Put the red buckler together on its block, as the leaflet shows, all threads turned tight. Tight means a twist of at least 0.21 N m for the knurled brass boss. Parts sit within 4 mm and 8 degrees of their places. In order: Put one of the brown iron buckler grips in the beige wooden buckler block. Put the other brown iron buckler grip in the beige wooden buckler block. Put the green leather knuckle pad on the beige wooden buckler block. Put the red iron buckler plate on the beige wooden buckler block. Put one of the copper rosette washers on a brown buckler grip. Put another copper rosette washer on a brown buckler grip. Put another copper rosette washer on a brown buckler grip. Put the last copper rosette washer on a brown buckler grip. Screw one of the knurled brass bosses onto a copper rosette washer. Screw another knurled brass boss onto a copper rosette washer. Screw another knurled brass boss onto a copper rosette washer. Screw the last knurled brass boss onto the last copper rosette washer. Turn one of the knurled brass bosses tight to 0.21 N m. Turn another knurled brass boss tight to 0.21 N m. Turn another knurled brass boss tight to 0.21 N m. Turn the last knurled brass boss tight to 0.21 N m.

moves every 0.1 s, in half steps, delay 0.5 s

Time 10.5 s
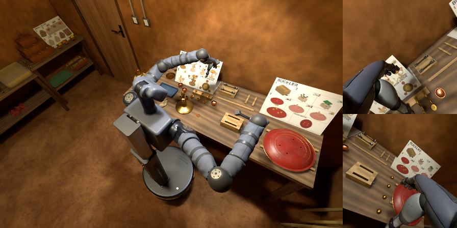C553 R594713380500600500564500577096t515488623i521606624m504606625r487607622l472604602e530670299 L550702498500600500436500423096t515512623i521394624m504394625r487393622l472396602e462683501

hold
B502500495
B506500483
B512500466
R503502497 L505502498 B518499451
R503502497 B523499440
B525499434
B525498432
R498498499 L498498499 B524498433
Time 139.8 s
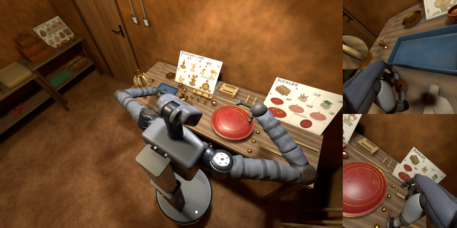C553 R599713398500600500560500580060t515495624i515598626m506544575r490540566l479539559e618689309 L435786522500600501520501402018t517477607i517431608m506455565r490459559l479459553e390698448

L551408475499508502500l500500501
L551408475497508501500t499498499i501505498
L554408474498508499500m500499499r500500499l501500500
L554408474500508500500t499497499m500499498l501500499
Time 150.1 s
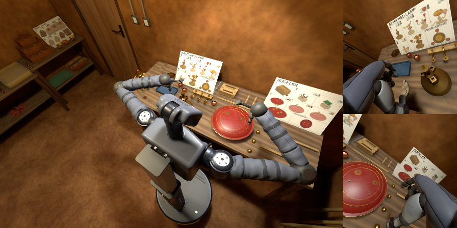C553 R599713398500600500560500580060t515495624i515598626m506544575r490540566l479539559e618689309 L474719476500600500495500400029t515484607i516423608m506457574r490460566l479461559e394683452

L430558547500492500500e473516453
L438570549502492501500
L441574548502494501500
L440576545500494500500
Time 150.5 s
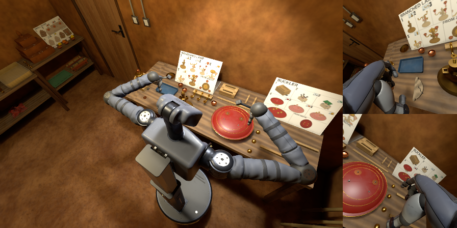C553 R599713398500600500560500580060t515495624i515598626m506544575r490540566l479539559e618689309 L453720486500600500500500400029t515484607i516423608m506457574r490460566l479461559e379688436

L440574545501492498500
L441574548503492499500
L443576548502494501500
L443576547500494500500
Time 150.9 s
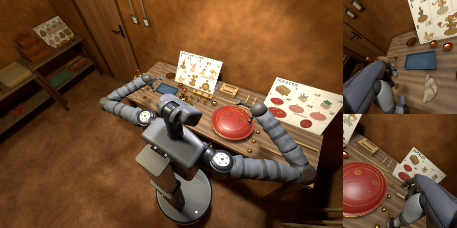C553 R599712398500600500560500580060t515495624i515598626m506544575r490540566l479539559e618689309 L438733497500600500505500400029t515484607i516423608m506457574r490460566l479461559e373690426

L443576548502492501500e513504519
L443574548502492501500
L443574547501494498500
L445572543501494498500
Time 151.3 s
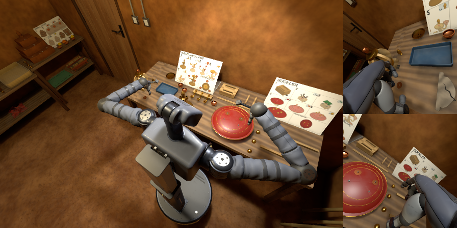C553 R599712398500600500560500580060t515495624i515598626m506544575r490540566l479539559e618689309 L424749507500600500510500401029t515484607i516423608m506457574r490460566l479461559e372690423

L451562539502494501500
L463552533502494501500
L472540527
L481526518
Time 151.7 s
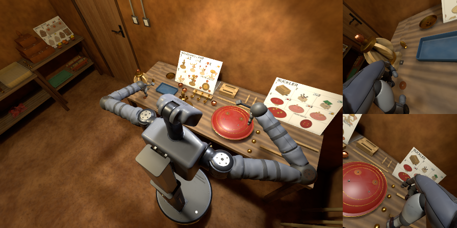C553 R599712398500600500560500580060t515495624i515598626m506544575r490540566l479539559e618689308 L411766517500600500515500401029t515484607i516423608m506457574r490460566l479461559e374690427

L490512508
L497502503502498501500
hold
L503498499500500500500
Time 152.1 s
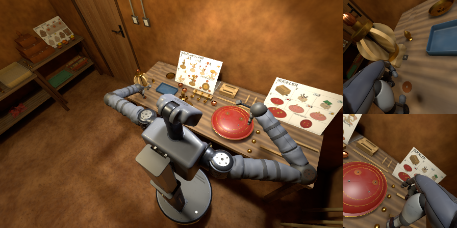C553 R599713398500600500560500580060t515495624i515598626m506544575r490540566l479539559e618689308 L401779525500600500519500402029t515484607i516423608m506457574r490460566l479461559e379690435

hold
hold
L502510501
L502522501
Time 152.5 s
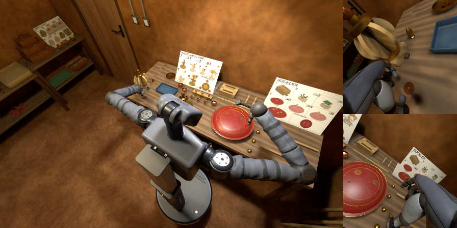C553 R599713398500600500560500580060t515495624i515598626m506544575r490540566l479539559e618689309 L399781526500600501520501402029t515484607i516423608m506457574r490460566l479461559e381690438

L502530501
L498534499
L500532500
L500528500
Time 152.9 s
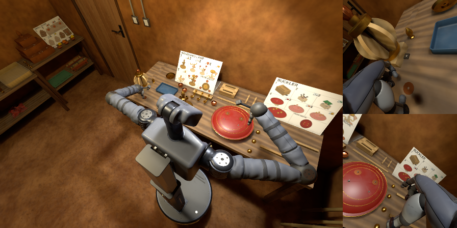C553 R599713398500600500560500580060t515495624i515598626m506544575r490540566l479539559e618689309 L399781526500600500520500402029t515484607i516423608m506457574r490460566l479461559e381690438

L500522500
L501516498
L500508500
Lt501500500
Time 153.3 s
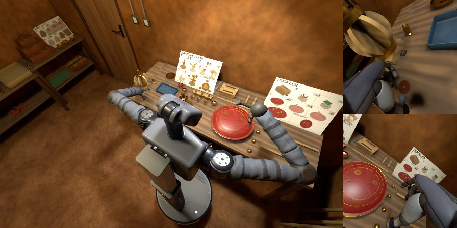C553 R599713398500600500560500580060t515495624i515598626m506544575r490540566l479539559e618689309 L400788527500600500520500402029t515484607i516423608m506457574r490460566l479461559e383691441

hold
Lt501495499i500504500
Lt501494499i500505500
hold
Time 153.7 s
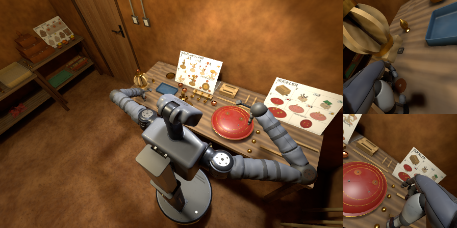C553 R599712398500600500560500580060t515495624i515598626m506544575r490540566l479539559e618689309 L400792526500600500520500402029t515483607i516423608m506457574r490460566l479461559e385692443

Lt501497500i501505500
hold
Li500504501
Lt500504501i500504501
Li500504501
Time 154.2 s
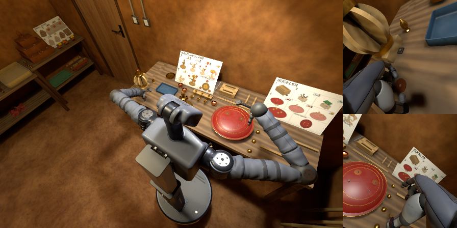C553 R599713398500600500560500580060t515495624i515598626m506544575r490540566l479539559e618689309 L400792527500600501520501402024t516480606i516425607m506457574r490460566l479461559e386692443

Li501504501
Li501504500
Li501505500
Lt500501500i499500500
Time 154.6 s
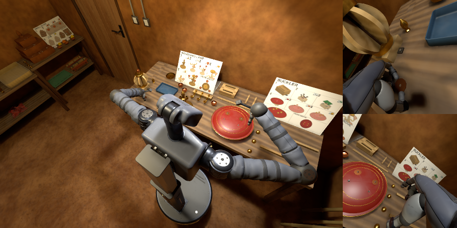C553 R599713398500600500560500580060t515495624i515598626m506544575r490540566l479539559e618689309 L400792527500600501520501402019t517477606i517430607m506457574r490460566l479461559e386693444

Lt500497499i500502499m500500499r500500499l500500499
Lt500495499i500502499m500500497r500500497l501500497
hold
Li500504499m500500497r500500497
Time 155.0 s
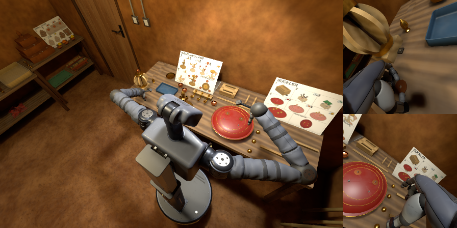C553 R599713398500600500560500580060t515495624i515598626m506544575r490540566l479539559e618689309 L400792527500600501520501402020t516480606i518434607m506457574r490460566l479461559e386692444

Lt500498499m500500497r500500497l500500497
hold
Lm500500497r500500497
R499496502 Lm500500497l500499498
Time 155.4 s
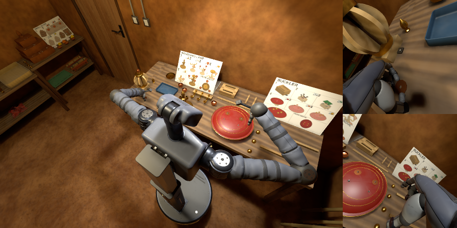C553 R599713398500600500560500580060t515495624i515598626m506544575r490540566l479539559e618689309 L400792526500600500520500402019t516480606i518434607m506457573r490460565l479461558e386692443

R499480502 L498498499
R499462502 L498490499m500500497r499499499
R500450500 L499480502
R501446498 L500470500i501505498m500499498r500499499l500499499
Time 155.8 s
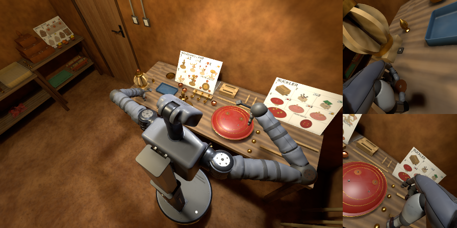C553 R599713398500600500560500580060t515495624i515598626m506544575r490540566l479539559e618689309 L400792526500600500520500402019t517479607i517433608m506457569r491460561l479461555e385692443

R501452498 L506458496
R499462497 L514446493500502500500
R501478498 L526434486498506499500r499499499
L541424477498510499500
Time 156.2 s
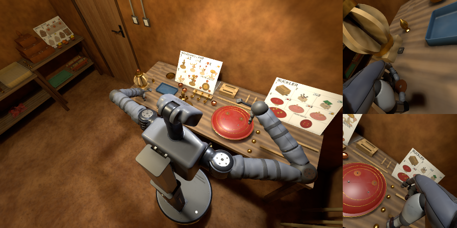C553 R599708398500600500560500580060t515495624i515598626m506544575r490540566l479539559e618688310 L400791526500600500520500402019t517479607i517433608m506456566r490460559l479460553e385692443

R500500500 L554418470500514500500
L562416467500516500500
L564418466500516500500
L563418468500516500500
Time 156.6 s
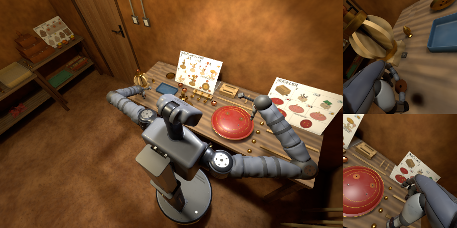C553 R599698398500600500560500580060t515495624i515598626m506544575r490540566l479539559e618684313 L401782526500600501519501402019t517479607i517433608m506456564r490459558l478459552e381691438

L562418467498516499500
L564416466498516499500e498506490
L564416466498516499500e499508497
L564416466498516499500
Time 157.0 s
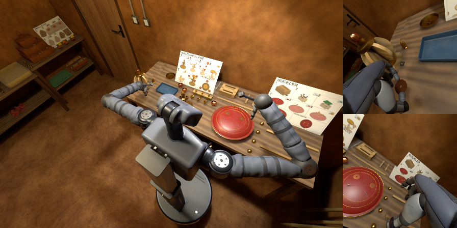C553 R599697398500600500560500580060t515495624i515598626m506544575r490540566l479539559e618684313 L412765520500600500510500400019t517479607i517433608m506456564r490458557l478459552e375689430

L564418466498516499500
L566418467500516500500
L567420465500516500500
L570426464498516499500
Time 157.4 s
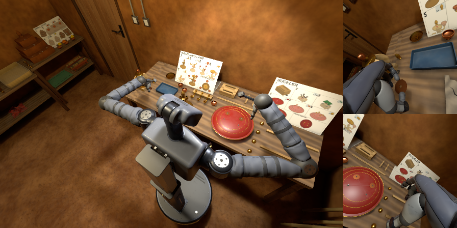C553 R599697398500600500560500580060t515495624i515598626m506544575r490540566l479539559e618684313 L425747513500600501498501400019t517479607i517433608m506456564r490458557l478459552e373689426

L578446459498516499500
L590470453500516500500
L596488449500516500500
L597496448498516499500
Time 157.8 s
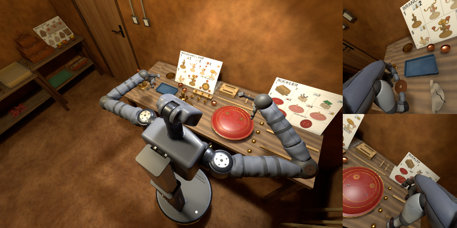C553 R599697398500600500560500580060t515495624i515598626m506544575r490540566l479539559e618684313 L439729505500600501486501401019t517479607i517433608m506456564r490458557l478459552e374689428

L597500448498516499500
L599500448500516500500
L597500448500516500500e564484556
L597500448498516499500e567482555
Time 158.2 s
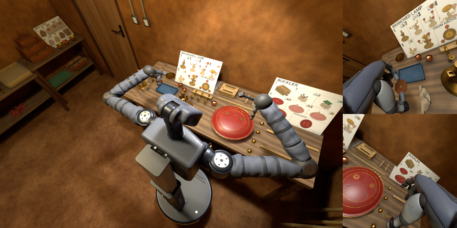C553 R599697398500600500560500580060t515495624i515598626m506544575r490540566l479539559e618684313 L456717496500600501474501403019t517479607i517433608m506456564r490458557l478459552e379687436

L597500448498516499500e579480554
L598500446500516500500t498498499r500499500
L597500448500516500500
L597500448500516500500
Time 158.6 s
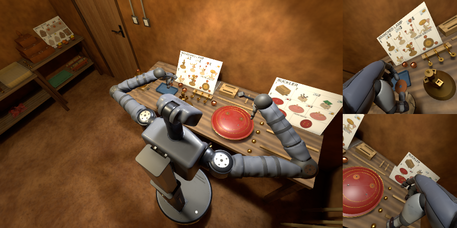C553 R599697398500600500560500580060t515495624i515598626m506544575r490540566l479539559e618684313 L477717485500600501463500407019t517479607i517433608m506456564r490458557l478459552e390685448

L597500448501516498500e601480533
L597500448499516497500
L597498448498516499500
L597500448500516500500
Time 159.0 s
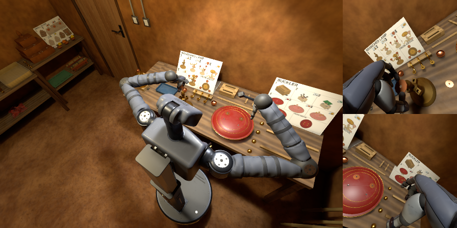C553 R599697398500600500560500580060t515495624i515598626m506544575r490540566l479539559e618684313 L498717473500600500452500412019t517479607i517433608m506456564r490458557l478459552e406681459

L597502448500516500500
L595506447501514498500e602492498
L591518450501516498500e596500493
L588534452501516498500e588512490
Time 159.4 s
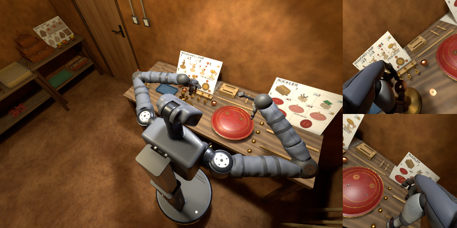C553 R599697398500600500560500580060t515495624i515598626m506544575r490540566l479539559e618684313 L519717462500600500442500418019t515478607i517433608m506456564r490458557l478459552e428678467

L582552456498516499500e584522486
L578564459498516499500
L576568458501516498500
L576568458501516498500
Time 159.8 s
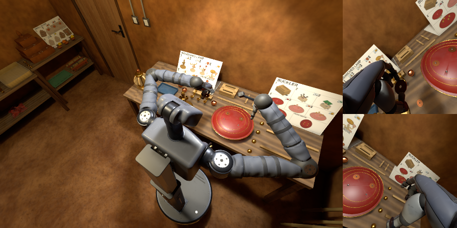C553 R599698398500600500560500580060t515495624i515598626m506544575r490540566l479539559e618684313 L540717450500600500433500426019t515478607i517433608m506456564r490458557l478459552e451676469

L576568460501516498500
L576568460501516498500e565536468
L576568460501516498500e565532464
L573564461499514497500
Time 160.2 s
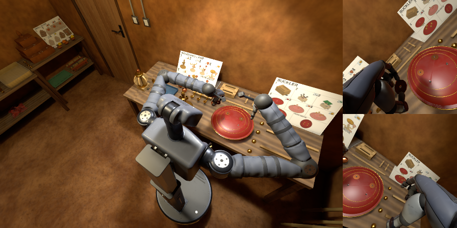C553 R599697398500600500560500580060t515495624i515598626m506544575r490540566l479539559e618684313 L559727440499600499425499434019t515478607i517433608m506456564r490457557l478459552e470680466

L567560465499514497500
L558552469501512498500
L546542477501510498500t501498498
L534530483
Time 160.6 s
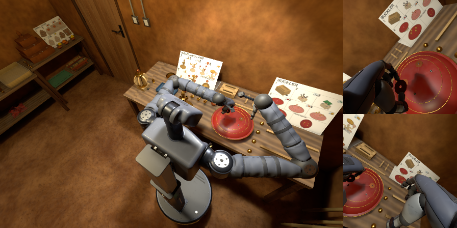C553 R599697398500600500560500580060t515495624i515598626m506544575r490540566l479539559e618684313 L575742431499600500417499444019t515478607i517433608m506456564r490457557l478459552e486689460

L517516492501504498500e510520487
hold
hold
hold
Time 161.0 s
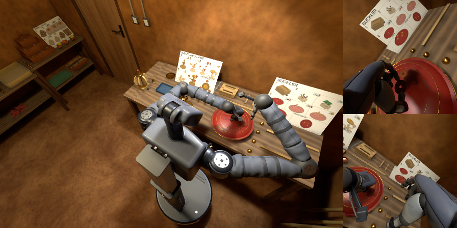C553 R599697398500600500560500580060t515495624i515598626m506544575r490540566l479539559e618684313 L590755423500600500412500453019t515478607i517433608m506456564r490457557l478459552e498696451

L502512501
L504524500e502532492
L503532499e498546490
L501534503500498500500e496546489
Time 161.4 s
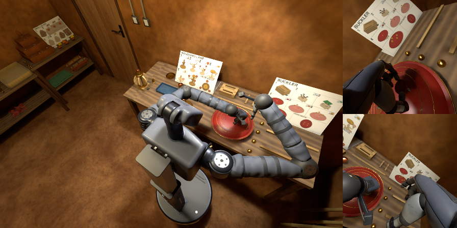C553 R599697398500600500560500580060t515495624i515598626m506544575r490540566l479539559e618684313 L595759421500600500410500456019t517478607i517433608m506456564r490457557l478459552e501700448

L499530502e495540491
L498524499e497530492
L500516500500500500500e498518495
L500510500
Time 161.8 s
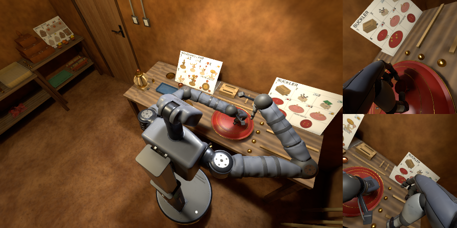C553 R599697398500600500560500580060t515495624i515598626m506544575r490540566l479539559e618684313 L595762421500600500410500456019t517478607i517433608m506456564r490457557l478459552e501703447

L500510500
L500510500
L498510499
L500508500
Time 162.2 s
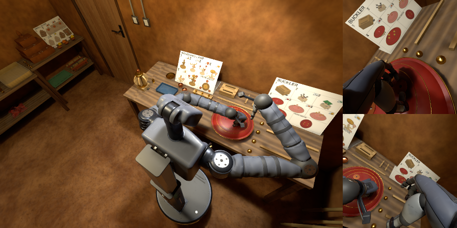C553 R599697398500600500560500580060t515495624i515598626m506544575r490540566l479539559e618684313 L595768421500600500411500455019t517478607i517433608m506456564r490457557l478459552e500712445

L500506500
hold
hold
hold
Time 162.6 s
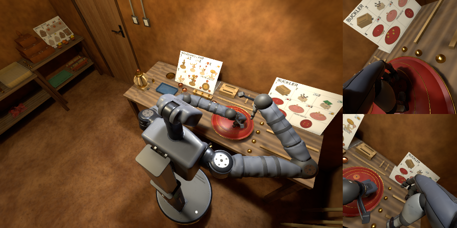C553 R599697398500600500560500580060t515495624i515598626m506544575r490540566l479539559e618684313 L595770421500600500411500455019t517478606i517433608m506456564r490457557l478459552e500713445

hold
Rt500498500i500502500 Lt499499499
Rt500496500i500505499
Rt500494499i500506498
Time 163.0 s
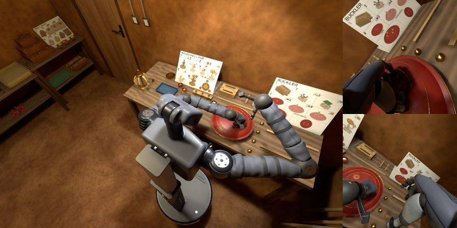C553 R599697398500600500560500580060t515495624i515598626m506544575r490540566l479539559e618684313 L595772421500600500411500455019t517478606i517433608m506456564r490457557l478459552e500714444

Rt500495499i500505499
hold
Lt499498499i501505498
hold
hold
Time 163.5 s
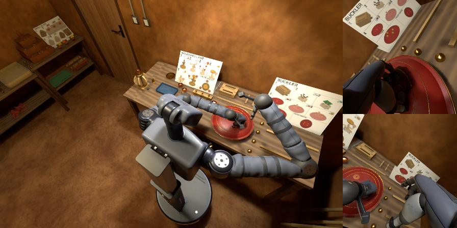C553 R599697398500600500560500580066t515492624i515602625m506544575r490540566l479539559e618684313 L595772421500600500411500455019t516479606i517434608m506456564r490457557l478459552e500714444

hold
hold
Lt499499500i500503499
Lt500499500i500501500
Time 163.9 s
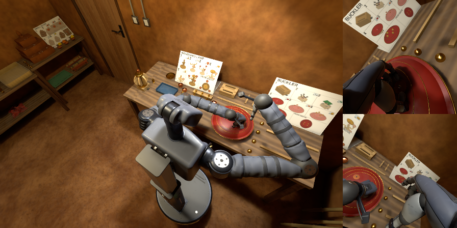C553 R599697398500600500560500580071t515488623i515605624m506544575r490540566l479539559e618684313 L595772421500600500411500455019t516479607i518434608m506456564r490457557l478459552e500714444

Lt500501500i500499500
Lt500503500i500497500
Lt499504500i500496500
Lt499507502i499490500m500501503r500500502l500500502
Lt500503500m500500506r500502503l500501504
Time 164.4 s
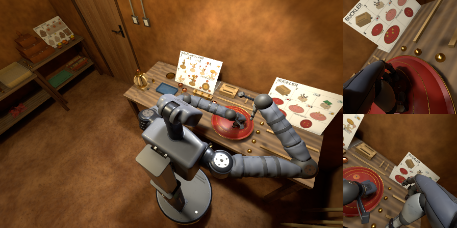C553 R599697398500600500560500580071t515488623i515606623m506544575r490540566l479539559e618684313 L595772421500600500411500455019t516479607i517434608m506456564r490457557l478459552e500714444

Lm500500506r500501503l500501503
Lt500499499m500500506r501503504l501502503
Lt500499499m500501504l501501503
L499492502m500500503r500501503l501501503
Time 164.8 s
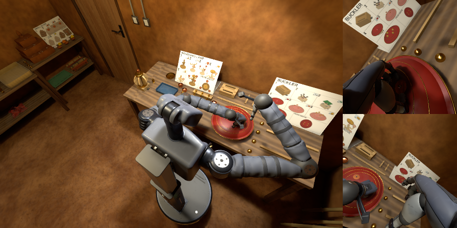C553 R599697398500600500560500580071t515488623i515606623m506544575r490540566l479539559e618684313 L595772421500600500411500455024t516482607i517430608m506456564r490457557l478459552e500714444

L497470503m500500502
L489448506r500500502l500500502
L472436513r500500502
L454430523e462460544
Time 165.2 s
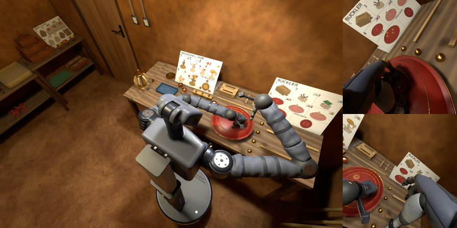C553 R599697398500600500560500580071t515488623i515606623m506544575r490540566l479539559e618684313 L595772421500600500411500455030t516484607i517423608m506456572r490460562l478461556e500714444

L436434534r500499501
L426438541
L421442543
L418444544
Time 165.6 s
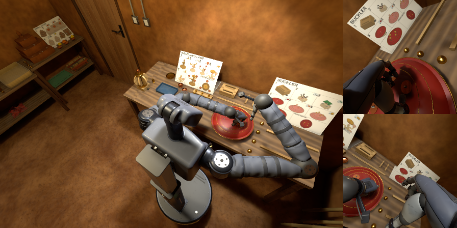C553 R599697398500600500560500580071t515488623i515606623m506544575r490540566l479539559e618684313 L594764422500600500411500455029t516483607i517423608m506456574r490461565l479461559e499711446

L418442544e419466542
L419442542e420462536
L421442543
R497504503t500510501i500488502 L420442545
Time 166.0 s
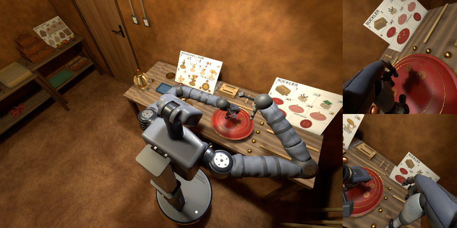C553 R599697398500600500560500580071t515488623i515606623m506544575r490540566l479539559e618684313 L580750429501600500411501455029t516483607i517423608m506456574r490460566l479461560e488704457

R483518512500496500500t500516501i500482498 L418442544
R470534526500492500500t500515499i500484496e502508519 L419442542
R459546536500490500500t500511493i500487486e501512536 L421444543
R449554543500490500500t500511486i501489485e501518547 L425444543
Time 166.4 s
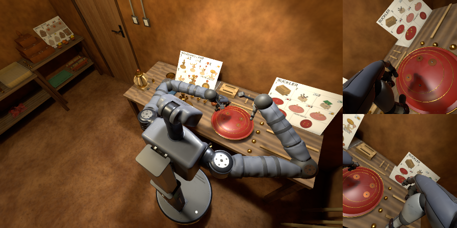C553 R599697398500600500560500580071t515488623i515606623m506544575r490540566l479539559e618684313 L562737439501600500411501455029t516483607i517423608m506456574r490460566l479461560e471697466

R443562548500488500500t500510485i500496493e500522553 L431450539
R441566552501486498500t500504491i501497495e497524558 L441458532
R441566552503486499500t500501498i500500499 L453468525
R442568550502488501500t500505500i501494497m500500498r500500499l500500499 L468476516
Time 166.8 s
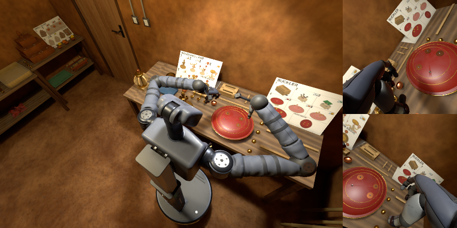C553 R595702401500600500557500582046t515504624i515587621m506544575r490540566l479539559e619685316 L545725448501600500411501455029t516483607i517423608m506456574r490460566l479461560e452692470

R442566550500488500500t500501500i500500499m499500500r500501500l500499500 L485488509
R441566552500486500500t501508497i501494498m500500498r500501499l500500499
R439568551500486500500t501499497i500502500m500500501r500500501l500500501
R439568551502488501500
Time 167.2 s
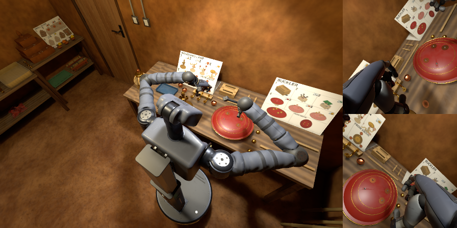C553 R583716412500600500549500587031t515515609i516578609m506544575r490540566l479539559e619689327 L531715456500600500411500455029t516483607i517423608m506456574r490460566l479461560e435687469

R439566551502488501500e474534556
R442566550500486500500
R442566550500486500500
R441566552502486501500
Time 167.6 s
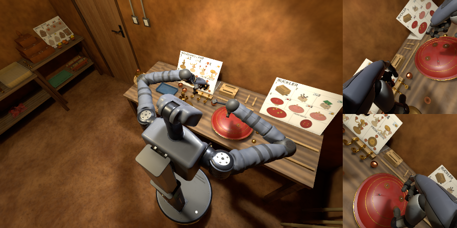C553 R571729422500600500541500591027t516518609i516575607m506544574r490541565l479539559e616697341 L528713457500600500411500455029t516483607i517423608m506456574r490460566l479461560e431686469

R441566552502486501500
R441566552503488499500e454532552
R442566550503488499500
R442566550500486500500
